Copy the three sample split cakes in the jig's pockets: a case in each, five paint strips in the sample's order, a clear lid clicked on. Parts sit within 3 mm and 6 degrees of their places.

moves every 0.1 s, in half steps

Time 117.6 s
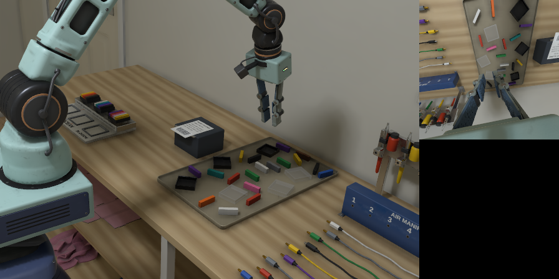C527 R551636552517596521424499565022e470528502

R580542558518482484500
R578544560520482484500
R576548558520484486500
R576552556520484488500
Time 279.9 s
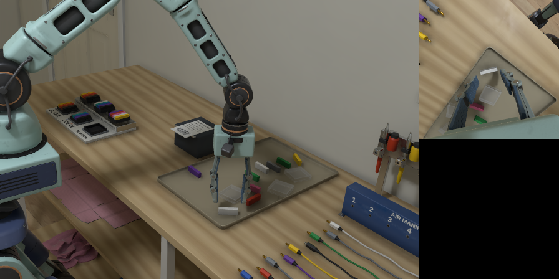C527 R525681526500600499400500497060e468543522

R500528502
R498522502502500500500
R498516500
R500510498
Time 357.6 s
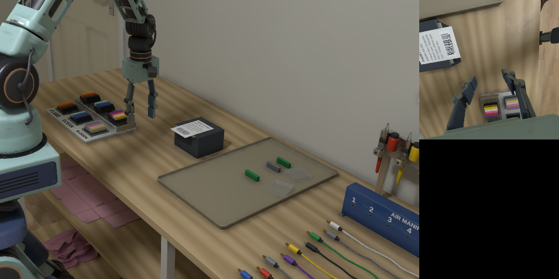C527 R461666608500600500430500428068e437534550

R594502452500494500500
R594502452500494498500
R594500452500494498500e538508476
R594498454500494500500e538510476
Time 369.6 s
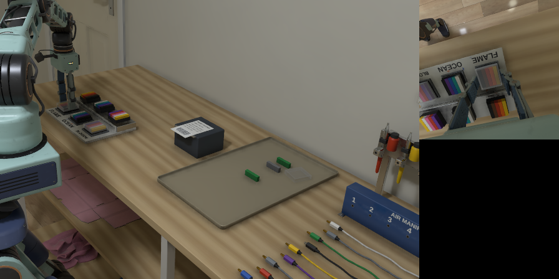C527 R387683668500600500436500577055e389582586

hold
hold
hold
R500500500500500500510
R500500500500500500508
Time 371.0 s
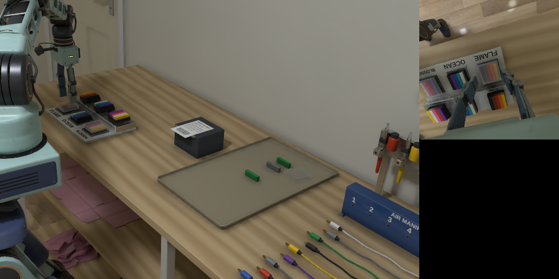C527 R388675668500600500436500577063e389576585

R556438472502502498500
R580456464502504498500
R590478458500504498500
R598492456500504496500
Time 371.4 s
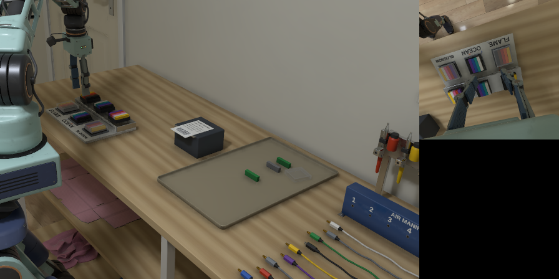C527 R403665660502600502438500578063e395559579

R598496454502502496500
R596498454502502496500e528462480
R598500456502504496500
R598500456502506496500
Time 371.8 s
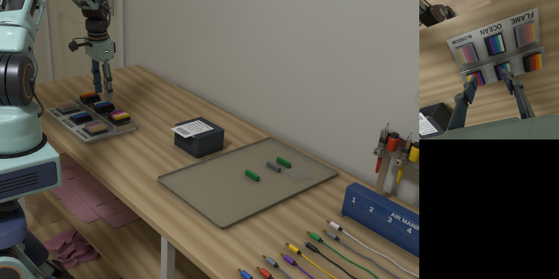C527 R425665650504600504440499580063e402550574

R596500454502504496500
R598500454502504496500
R598500454502504496500
R596500456500504496500
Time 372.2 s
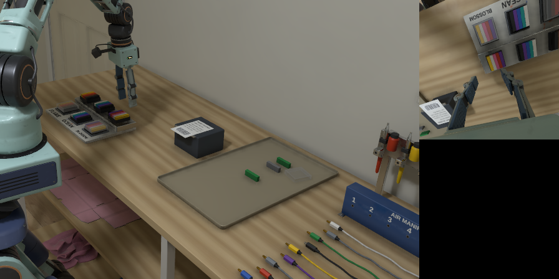C527 R446665639507600506442499582063e412545570

R596500454500504494500
R596500456502504494500
R598498454504504496500
R598500454502506496500
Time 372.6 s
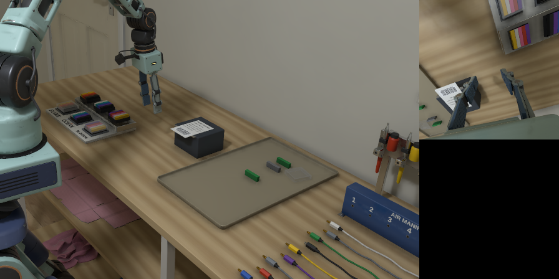C527 R467665629510599507445500583063e421542566

R596502454502506496500
R596500456502504494500
R598500454502504494500
R596500456502504496500
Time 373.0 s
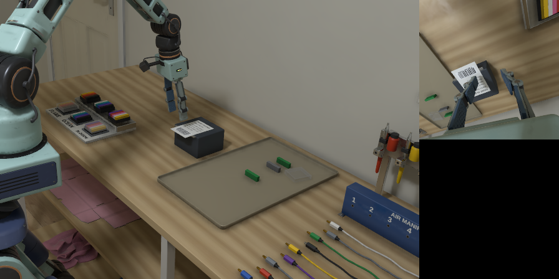C527 R485665620514599508447500585063e431542562

R598500454502504496500
R596500454502504494500
R596500454504506494500
R596500456
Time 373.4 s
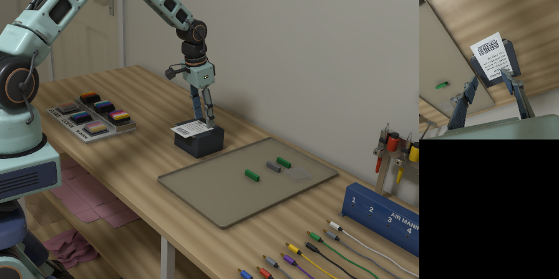C527 R509665609517598510451500587063e442544557

R596500454502504496500
R598500454502504494500
R596500456502504494500
R596500454502504496500
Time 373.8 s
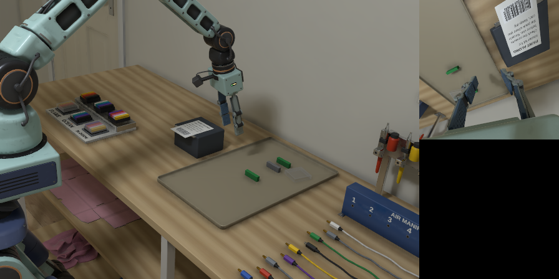C527 R528665600520597511453500588063e454549552

R598500454502504496500
R596500454502504494500
R596500456502504494500
R598500456502504494500
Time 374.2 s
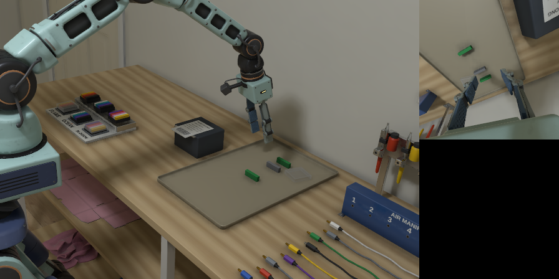C527 R552665588524597511456500590063e465557546

R596506456502504496500
R592522456502504496500
R584538460502502496500
R560550472502502496500
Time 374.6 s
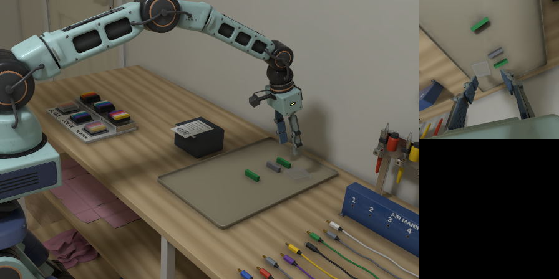C527 R572669578526596512458500591063e477572540

R538554484502502496500
R518542494502502496500
R508528498
R502512500
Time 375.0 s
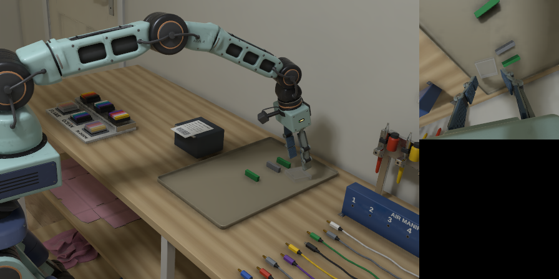C527 R577679576527595512459500591063e481582538

R500504500
hold
hold
R500516498
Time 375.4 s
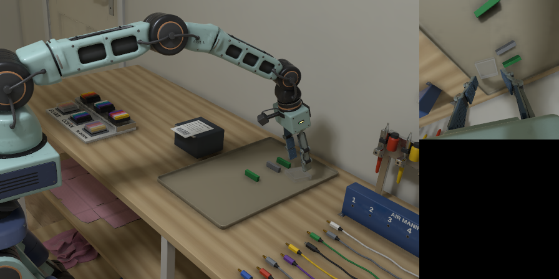C527 R577679576528595512459500591063e481582538

R502532496
R502536498
R502526500500498498500
R500518500
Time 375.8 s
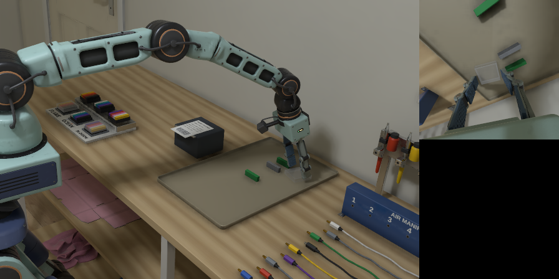C527 R577685576528595512458500591063e482586538

R498512498
R500508500
hold
R500502500
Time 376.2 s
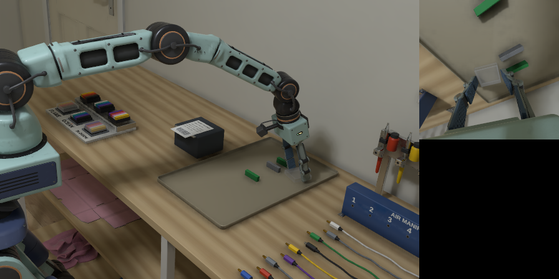C527 R577687575528595512458500591063e482587538

hold
R500500500500500500484
hold
hold
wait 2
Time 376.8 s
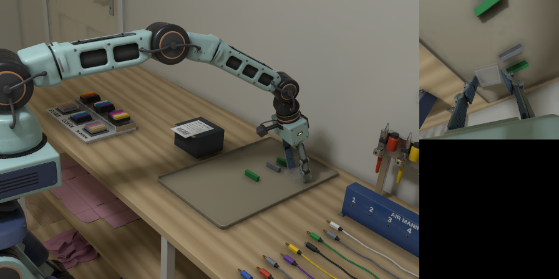C527 R577687575528595512458500591063e482587538

hold
hold
hold
hold
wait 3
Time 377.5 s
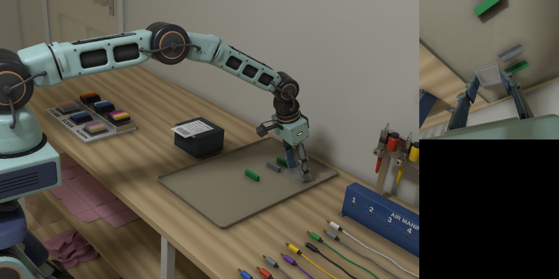C527 R577687575528595512458500591055e482587538

R500492500
R500480500
R498460500
R496446502
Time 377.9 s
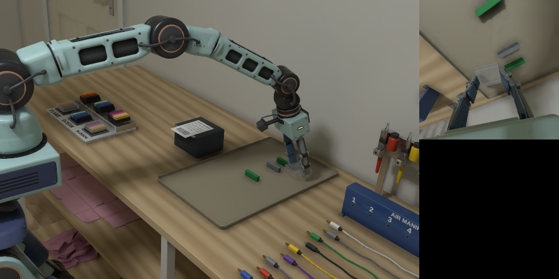C527 R577681575528595513458500591055e481583538

R482428508
R464422514500498502500e468422514
R438430526500496500500
R416452534498496500500
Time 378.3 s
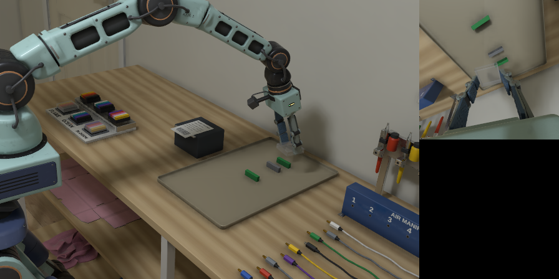C527 R567666580529595514456500590055e474566541

R402474540498496502500
R400490540500496502500
R400500540500496502500
R398500542498496502500
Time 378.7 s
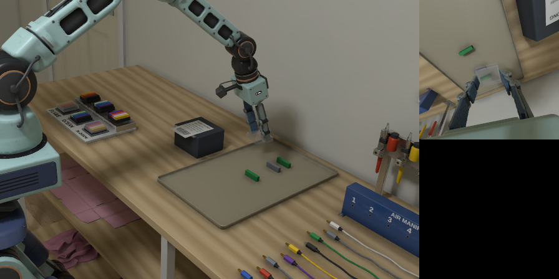C527 R545664589528595514454500589055e461551546

R398500542498496502500
R398500540500496502500
R396500540500496502500
R398500542500494502500
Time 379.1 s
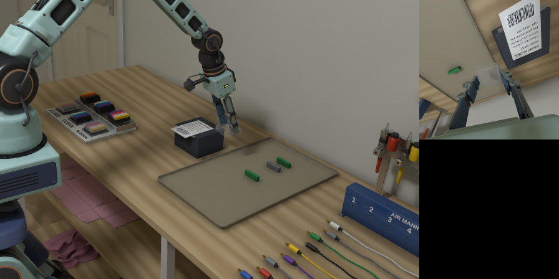C527 R522664598527595515451500587055e448542551

R398502542
R396500542500496500500
R398500542498494500500
R396500544498494502500
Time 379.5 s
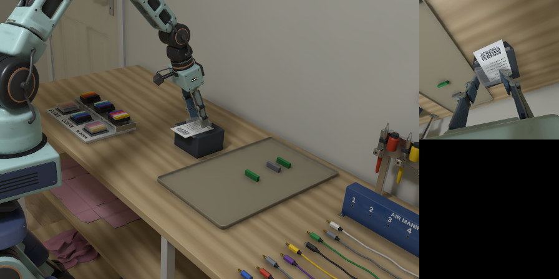C527 R499664608527595516448500585055e434537555

R398500542500496502500
R398500542500496500500
R398500542500494500500
R396500542
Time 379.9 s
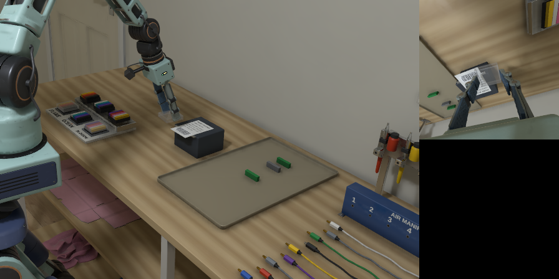C527 R477664617526595517445500583055e420535559

R396500542500496502500
R398500540498494502500
R400500540500494500500
R398500542500496500500
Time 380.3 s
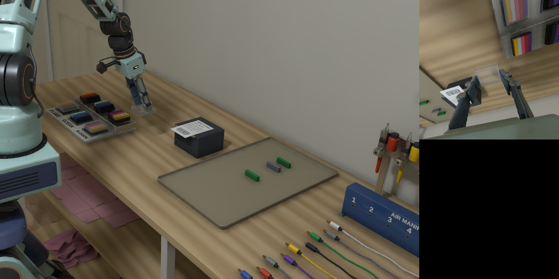C527 R458664626525595518442500581055e405535562

R396502542500496500500
R396502542500496500500
R394500542500494500500
R396498542
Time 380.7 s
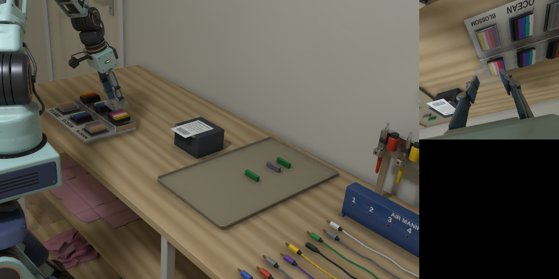C527 R432664636525595518439501579055e391538563

R398502542500496502500
R398506540502496502500
R400520540502496500500e440534510
R410536536500496500500e444546518
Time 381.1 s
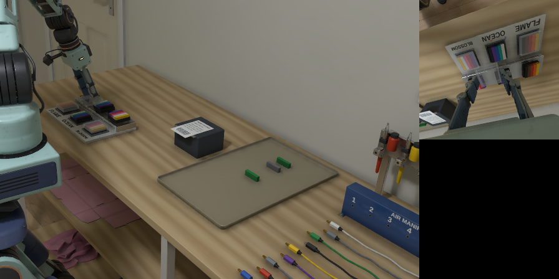C527 R410667645524595519437500578055e378544565

R436550526500496500500e464546522
R460554516
R480544508502498502500
R492530504
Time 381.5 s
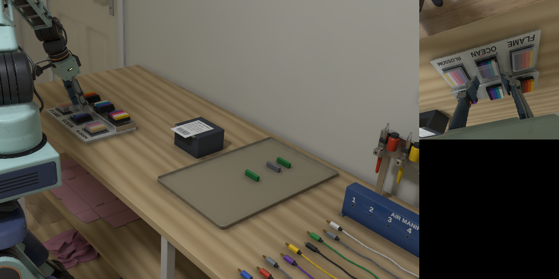C527 R402677648524595519436501577055e372553570

hold
R500504500
hold
hold
R500504498
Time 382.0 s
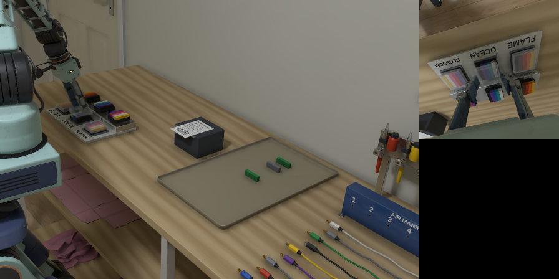C527 R402678649523595520436500577055e372554570

R502510498
R502514500
R500514500
R500510500
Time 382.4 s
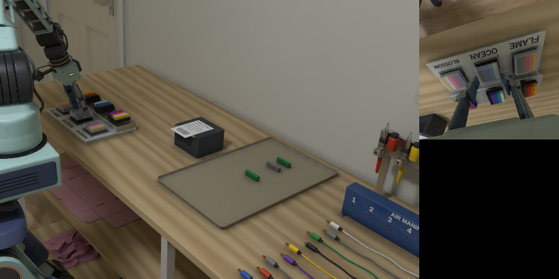C527 R402681648524595520436500577055e372555571

R500508500
R500508500
R500506500
hold
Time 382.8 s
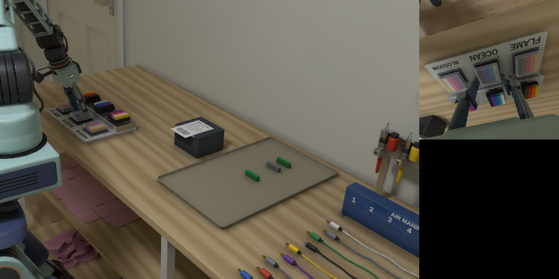C527 R402682648524595520436500577055e372556572

hold
R500504500500500500510
R500504500500500500508
hold
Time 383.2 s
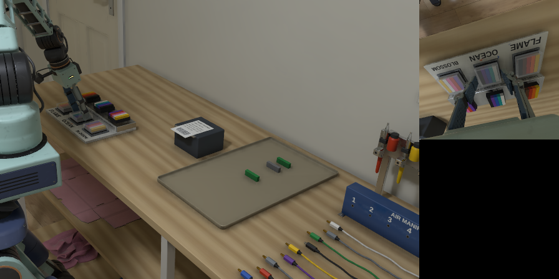C527 R402683648523595520436500577064e372556572

hold
R500500500496500504500
R502500500488500512500
R504500502484500518500
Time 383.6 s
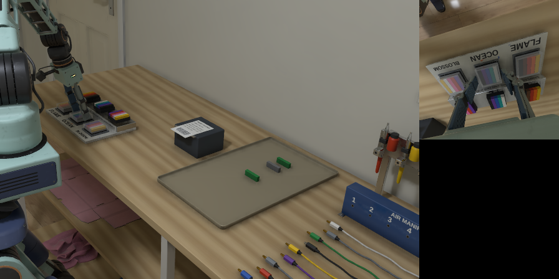C527 R403683648518597514436501577064e376556573

R502500502482500522500
R502500502482500522500
R502500502482500522500
R502500502486500518500
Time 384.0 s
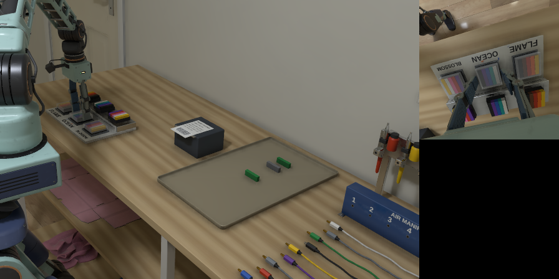C527 R403683649502600501436500577064e389559578

hold
hold
hold
hold
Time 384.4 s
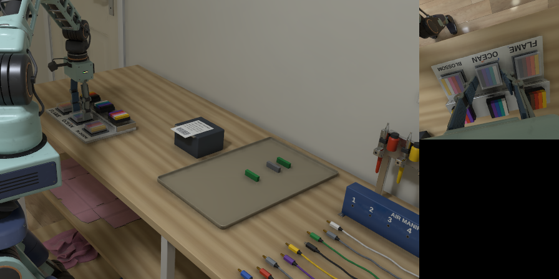C527 R403683649500600500436500577064e392561579

R500500500500500500484
hold
R498500500
hold
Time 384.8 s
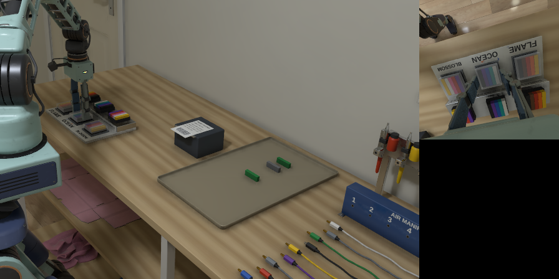C527 R403683649500600500436500577056e392561579

hold
hold
R500500500500500500490
hold
hold
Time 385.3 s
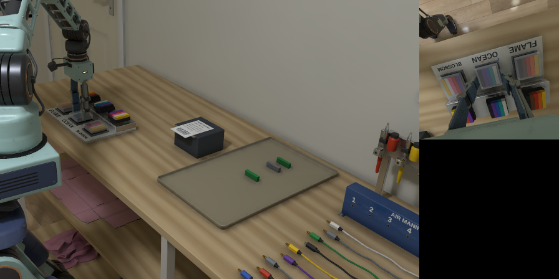C527 R403683649500600500436500577055e392561579

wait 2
R500502500
R500506500
R500510500
R500516500
R500520500
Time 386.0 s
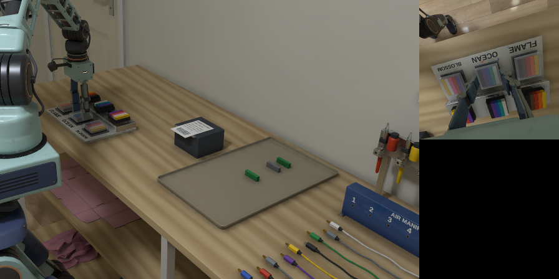C527 R403683649500600500436500577055e392561579

R500526500
R500528500
R500528498
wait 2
R500518498
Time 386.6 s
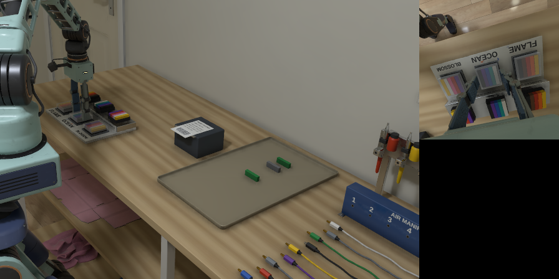C527 R403683649500600500436500577055e392562580

R500510498
R500502498
R500494498
R500492498
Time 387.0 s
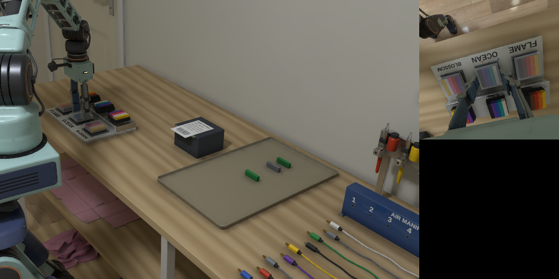C527 R403683649500600500436500577055e392561579

hold
hold
hold
R500504502
R500506500
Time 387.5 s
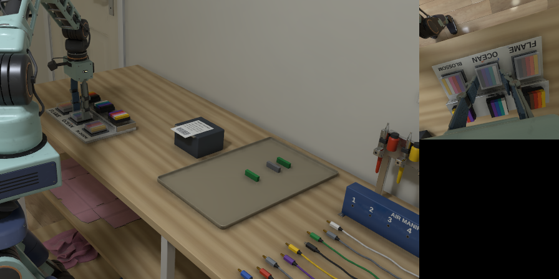C527 R403682649500600500436500577055e392561579

R500504500
hold
hold
R500500500500500500510
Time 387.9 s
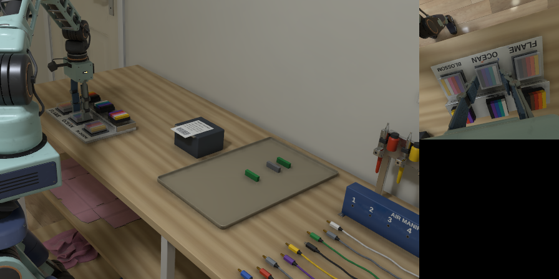C527 R403683649500600500436500577055e392561579

R500500500500500500508
hold
R500500500
hold
hold
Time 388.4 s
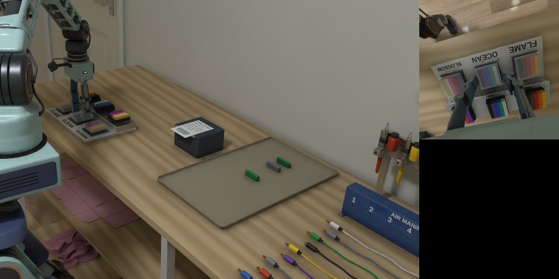C527 R403683649500600500436500577063e392561579

R500490500
R500478500
R500460498
R500446496500500500527
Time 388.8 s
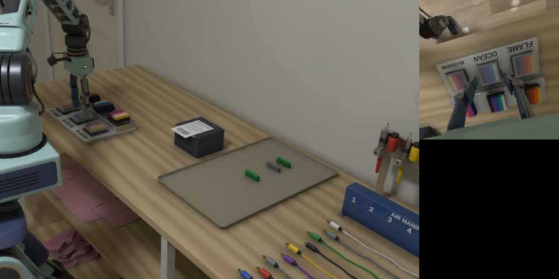C527 R403678649500600500436500577063e392558578

R500432492
R500424484
R500420476
R500424466
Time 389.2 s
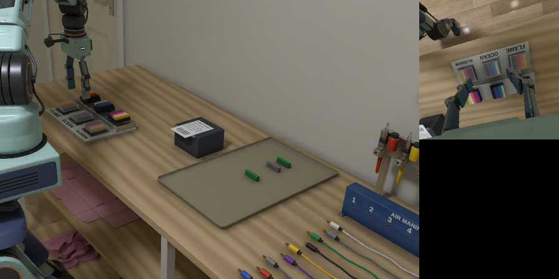C527 R403660645500600501436499577090e392546571

R500438464498500500500
R500456466
R500474476
R500484486
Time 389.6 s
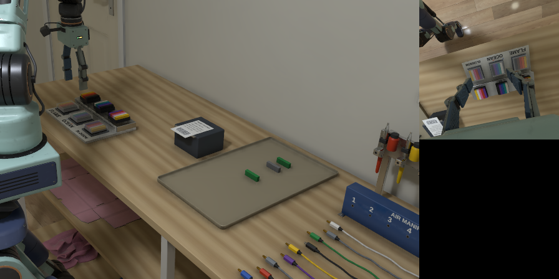C527 R402651638500600500436500577090e392537563

hold
R502498498
hold
R500500500
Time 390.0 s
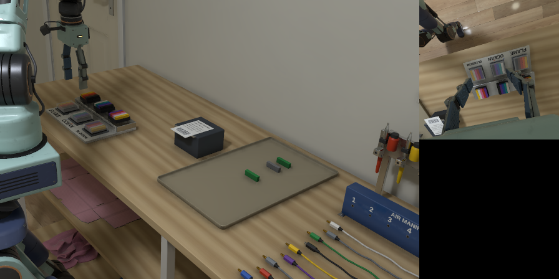C527 R403650638500600500436500577090e392537562

hold
hold
hold
hold
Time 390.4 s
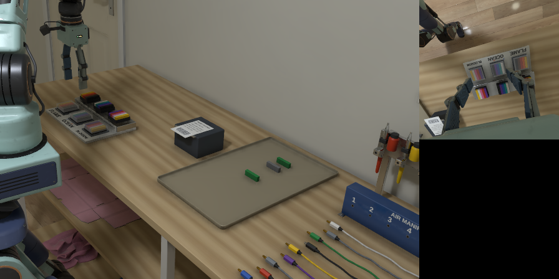C527 R403651638500600500436500577090e392537563

hold
hold
hold
hold
